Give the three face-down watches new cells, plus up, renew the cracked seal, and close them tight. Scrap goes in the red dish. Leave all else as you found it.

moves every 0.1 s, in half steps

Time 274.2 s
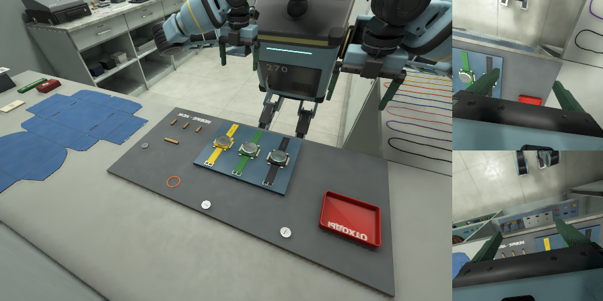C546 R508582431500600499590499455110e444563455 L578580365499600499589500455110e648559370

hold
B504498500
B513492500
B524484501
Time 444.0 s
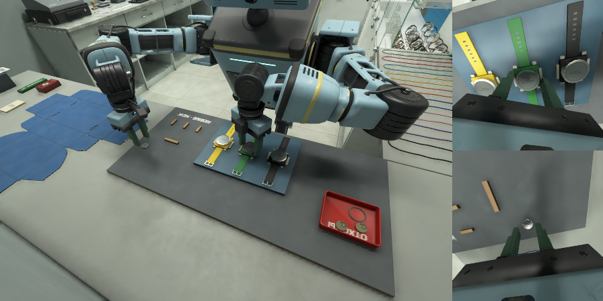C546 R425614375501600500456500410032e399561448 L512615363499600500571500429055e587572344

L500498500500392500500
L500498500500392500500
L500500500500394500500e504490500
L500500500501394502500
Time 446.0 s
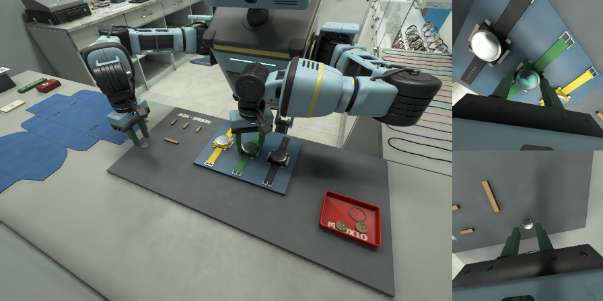C546 R425614375501600500456500410032e399561448 L512615363499600500402499482055e588563345

L500498500500394500500
L500500500502418499500
L500502500502462499500
L500502500500490500500
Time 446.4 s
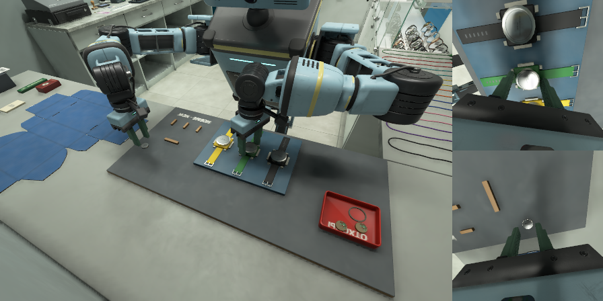C546 R425614375501600500456500410032e399561448 L512615363499600500427499431055e588563345

L500500500
L500500500500500500460
L500500500500502500460
L500500500500502500460
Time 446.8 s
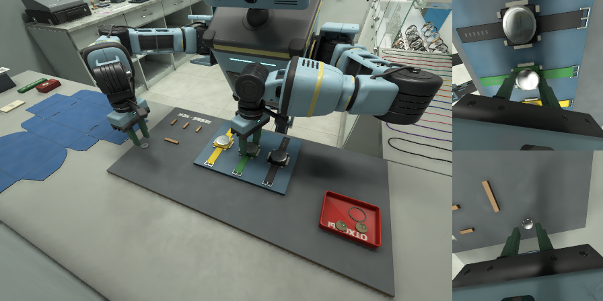C546 R425614375501600500456500410032e399561448 L512615363499600500428499431046e588563345

L500500500500500500490
L500500500500524500490
L500500500500568500490e497502499
L500500500500596500500
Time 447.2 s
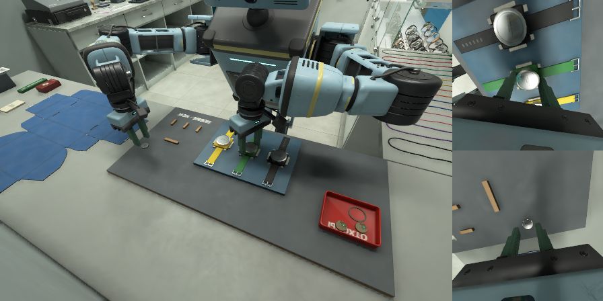C546 R425614375501600500456500410032e399561448 L512615363499600500413499451046e588563345

L500500500500604500500
L500500500500604500500e497508499
L500500500500606500500
L501500502500606500500
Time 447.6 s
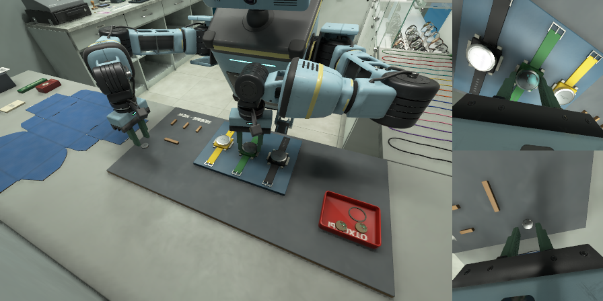C546 R425614375501600500456500410032e399561448 L512615363499600500404499528046e588565344

L501500502500606500500e502504499
L501500502500606500500
L500500500500604500500
L500500500500604500500
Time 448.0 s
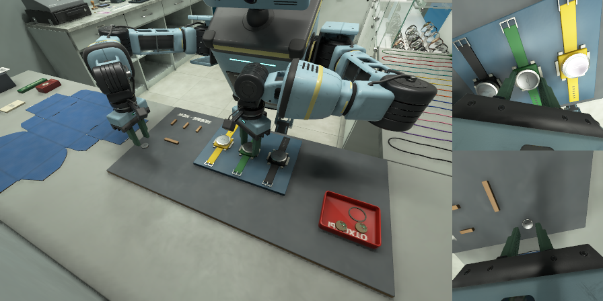C546 R425614375501600500456500410032e399561448 L512615363499600500454500589046e588567344

L500500500500606500500e502504499
L501500502500606500500
L501500502500606500500
L500500500500606500500
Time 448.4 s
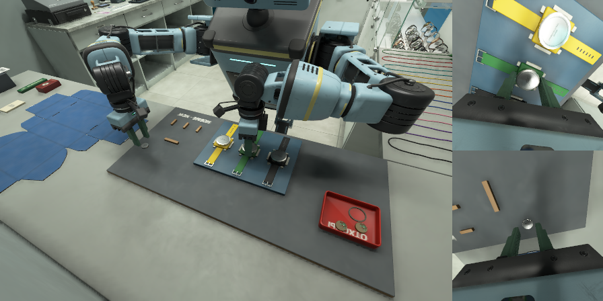C546 R425614375501600500456500410032e399561448 L512615363499600500532500595046e587568344

L500500500500606500500e500504500
L500500500500604500500
L500500500500604500500
L501500502502606499500
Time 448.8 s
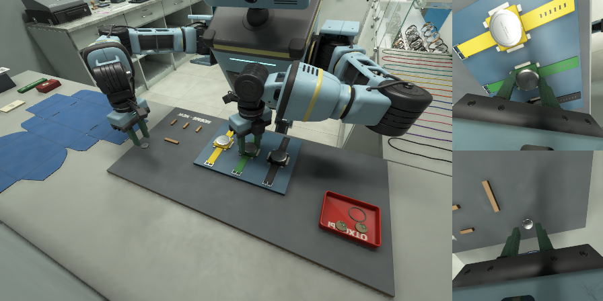C546 R425614375501600500456500410032e399561448 L512615363499600500591501542046e587570344

L501500502502606499500e502504499
L500500500500606500500
L500500500500606500500
L500500500500604500500
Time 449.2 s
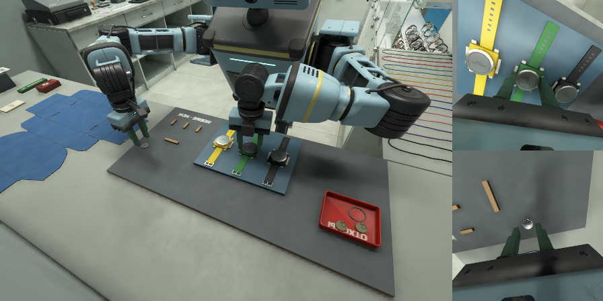C546 R425614375501600500456500410032e399561448 L512615363499600500593501463046e587571344

L500500500500604500500e500502500
L501500502500606500500
L501500502500606500500
L501500502500588500500
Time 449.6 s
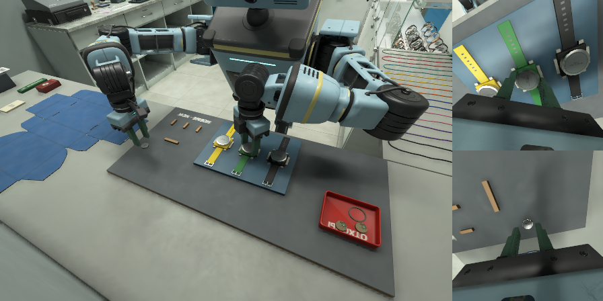C546 R425614375501600500456500410032e399561448 L512615363499600500539500408046e587573344

L501500502500556500500
L500500500500530500500
L500500500502514499500
hold
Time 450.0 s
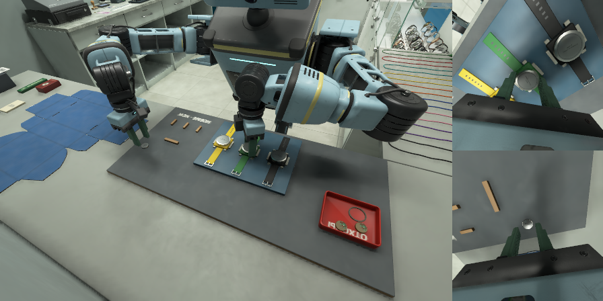C546 R425614375501600500456500410032e399561448 L512615363499600500514500401046e587573344

L500500500500504500500
hold
L500500500500504500515
L500500500500504500509
hold
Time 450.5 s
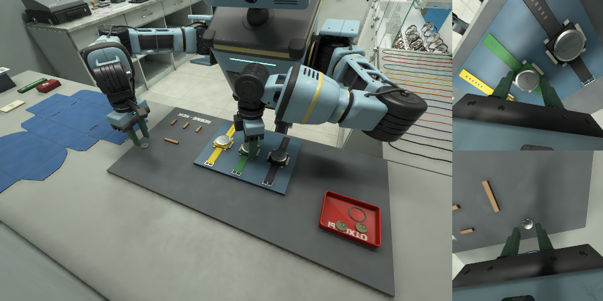C546 R425614375501600500456500410032e399561448 L512615363499600500513500401061e587573344

hold
hold
hold
L500496500
L500488500
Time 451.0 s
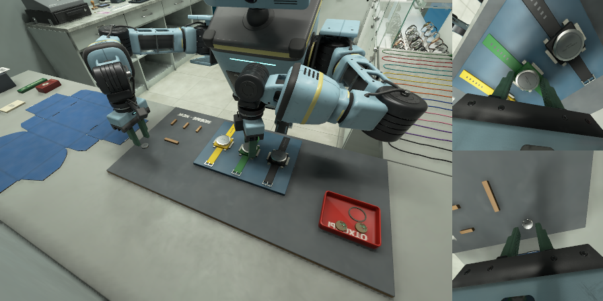C546 R425614375501600500456500410032e399561448 L512615363499600500512500401055e587573344

L493480503500504500500
L482476510500514500500
L464480518500520500500e460478502
L444486526500522500500e439482505
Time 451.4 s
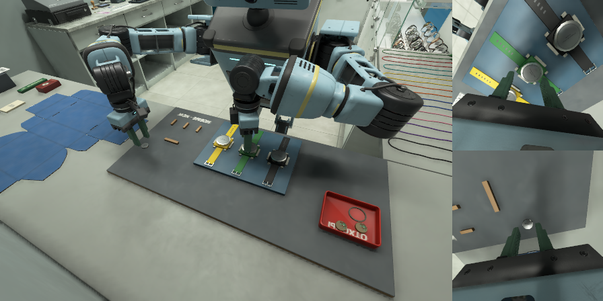C546 R425614375500600500456500410032e399561448 L508610365499600500503500400055e582570344

L435494530500522500500
L434498529500520500500
L447500523500520500500
L463502516500522500500
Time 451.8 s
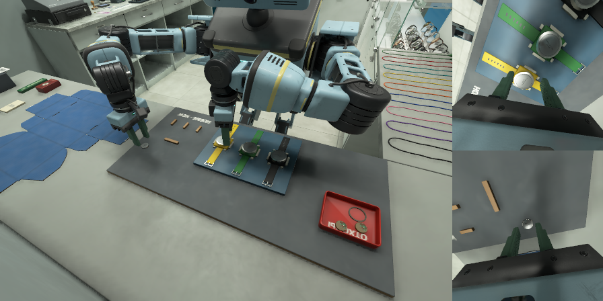C546 R425614375501600500456500410032e399561448 L494610372500600501487500401055e567569347

L478504510501518502500
hold
hold
hold
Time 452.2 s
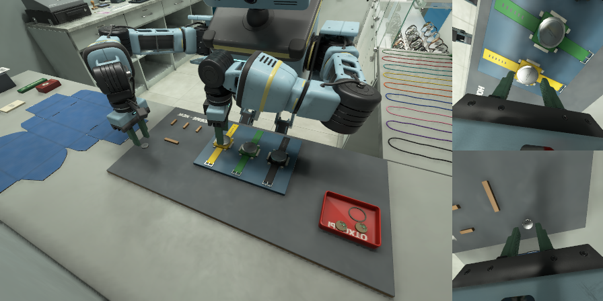C546 R425614375501600500456500410032e399561448 L492610373499600501479501402055e564569347

L500510500
L500520500
L500520500
L500516500
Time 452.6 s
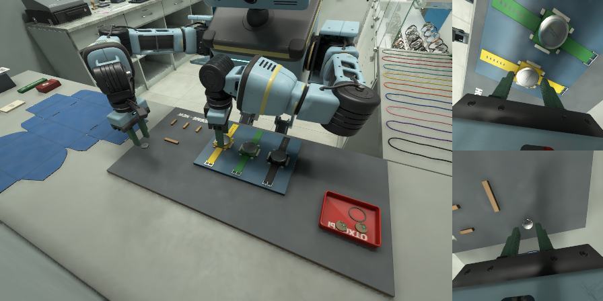C546 R425614375501600500456500410032e399561448 L492613373499600501479501402055e565571347

L500512500
L500508500
hold
hold
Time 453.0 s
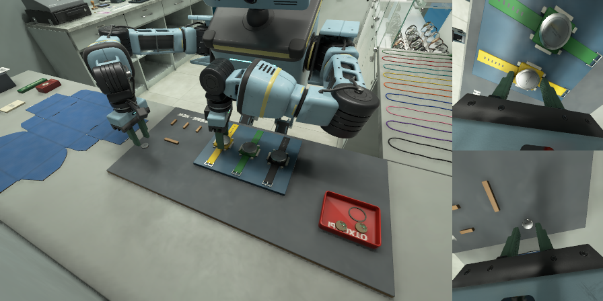C546 R425614375501600500456500410032e399561448 L492615373499600501479501402055e565572347

L500500500500500500460
L500500500500500500460
L500500500500500500460
L500500500500500500490
